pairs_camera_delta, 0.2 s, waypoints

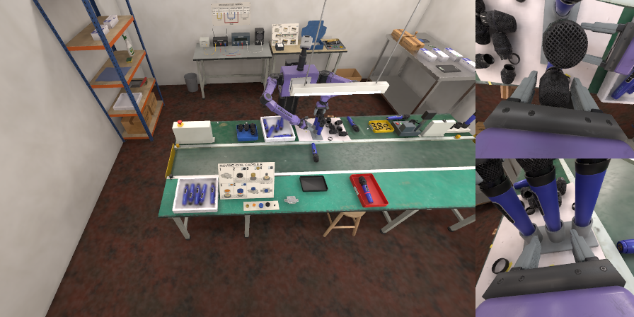R 716 -304 2047, 90 27 34, 1 77 -63, 59. L 775 -428 2004, 1 63 78, -100 -1 2, 66. Base. Camera 1481, -2 -64 -77

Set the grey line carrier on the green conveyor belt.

R: position x=+28 y=+11 z=+15 rotation rx=+0.0 ry=+0.4 rz=+0.4 | L: position x=-1 y=-22 z=-27 | base forward=+0 left=+0 turn_left=+0.0
